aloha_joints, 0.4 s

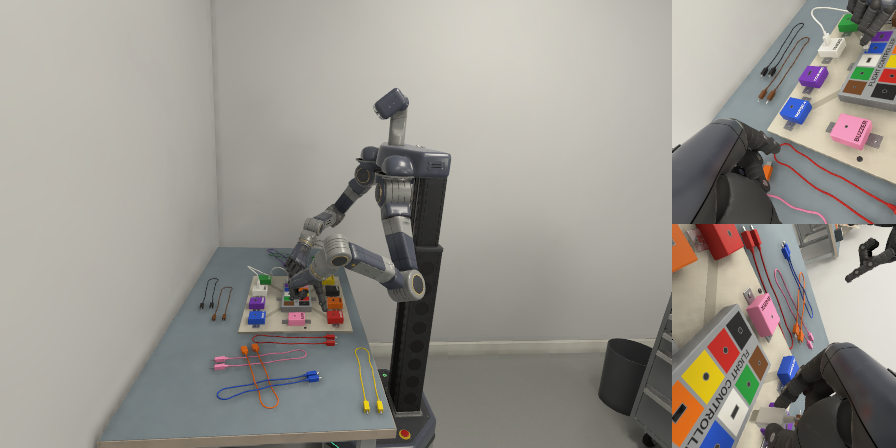R joints 42 40 -103 103 31 -41 -33, 412 58 893, 52 9 -85, -5 100 7, 4, tips 15 33 124, 16 61 125, 7 45 63, -10 43 56, -22 42 51. L joints 93 33 -55 101 67 -102 -47, 356 374 964, -8 -11 -99, -82 57 0, 71, tips 15 12 123, 15 -104 124, 6 -44 74, -10 -40 66, -22 -39 60. Torso joints 653. Base. Camera 397 1345 1485, -11 -96 -27, -99 10 5
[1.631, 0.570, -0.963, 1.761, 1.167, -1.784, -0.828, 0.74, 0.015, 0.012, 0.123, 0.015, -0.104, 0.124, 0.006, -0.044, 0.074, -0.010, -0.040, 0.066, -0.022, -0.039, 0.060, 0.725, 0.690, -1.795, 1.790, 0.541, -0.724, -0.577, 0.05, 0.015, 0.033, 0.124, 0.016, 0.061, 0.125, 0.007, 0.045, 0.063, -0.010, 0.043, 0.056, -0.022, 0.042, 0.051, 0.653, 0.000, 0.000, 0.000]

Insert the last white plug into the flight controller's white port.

[1.631, 0.570, -0.963, 1.760, 1.167, -1.784, -0.829, 0.74, 0.015, 0.012, 0.123, 0.016, -0.106, 0.124, 0.006, -0.044, 0.074, -0.010, -0.040, 0.066, -0.021, -0.039, 0.060, 0.720, 0.665, -1.807, 1.782, 0.507, -0.716, -0.572, 0.00, 0.017, 0.049, 0.118, 0.019, 0.045, 0.119, 0.007, 0.045, 0.063, -0.010, 0.042, 0.056, -0.021, 0.042, 0.051, 0.653, 0.000, 0.000, 0.000]
